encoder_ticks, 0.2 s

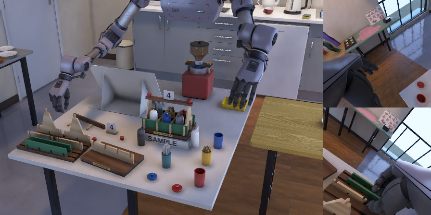R joints -6 38 90 35 -47 6, 455 -508 195, 1 1 -100, 100 -7 1, 19, tips 15 30 125, 22 64 125, 5 64 125, -11 40 66, -27 38 60. L joints 31 21 103 34 -100 5, 573 328 437, -9 -16 -98, -98 16 7, 96, tips 15 12 123, 26 -105 124, 5 -106 125, -16 -106 122, -40 -102 103. Torso joints 638. Base. Camera 1757 466 966, -84 -30 -44, -34 94 -1
1979,2486,3077,2450,1517,2113,19,15,30,125,22,64,125,5,64,125,-11,40,66,-27,38,60,2401,2282,3221,2435,913,2105,96,15,12,123,26,-105,124,5,-106,125,-16,-106,122,-40,-102,103,638,0,0,2048

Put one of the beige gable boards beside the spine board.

1972,2563,3020,2571,1562,2043,19,15,30,125,22,64,125,5,63,125,-12,40,66,-27,38,59,2402,2281,3221,2434,912,2104,96,15,12,123,26,-105,124,5,-106,125,-16,-106,122,-40,-102,103,638,0,0,2048
